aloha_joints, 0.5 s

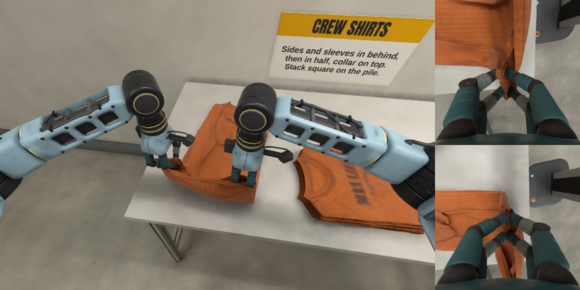R joints 75 23 -77 105 79 -101 -91, 412 -31 974, -1 0 -100, -98 18 1, 0, tips 18 -6 131, 19 8 132, -19 4 131, -19 -8 131. L joints 66 48 -64 114 77 -102 50, 437 179 975, 2 0 -100, -98 18 -2, 0, tips 18 1 131, 19 -15 132, -19 -10 132, -19 6 133. Torso joints 716. Base. Head 6 49. Camera 132 9 1414, 65 7 -75, 10 -99 0
[1.149, 0.841, -1.113, 1.982, 1.349, -1.788, 0.869, 0.00, 0.018, 0.001, 0.131, 0.019, -0.015, 0.132, -0.019, -0.010, 0.132, -0.019, 0.006, 0.133, 1.317, 0.409, -1.335, 1.833, 1.382, -1.761, -1.584, 0.00, 0.018, -0.006, 0.131, 0.019, 0.008, 0.132, -0.019, 0.004, 0.131, -0.019, -0.008, 0.131, 0.716, 0.000, 0.000, 0.000, 0.101, 0.850]

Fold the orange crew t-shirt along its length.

[1.182, 0.789, -1.109, 1.889, 1.361, -1.815, 0.829, 0.00, 0.018, -0.020, 0.117, 0.019, 0.020, 0.112, -0.019, 0.024, 0.109, -0.019, -0.028, 0.109, 1.340, 0.402, -1.321, 1.780, 1.394, -1.770, -1.629, 0.00, 0.019, 0.015, 0.119, 0.019, -0.024, 0.110, -0.019, -0.026, 0.110, -0.019, 0.022, 0.111, 0.716, 0.000, 0.000, 0.000, 0.101, 0.851]
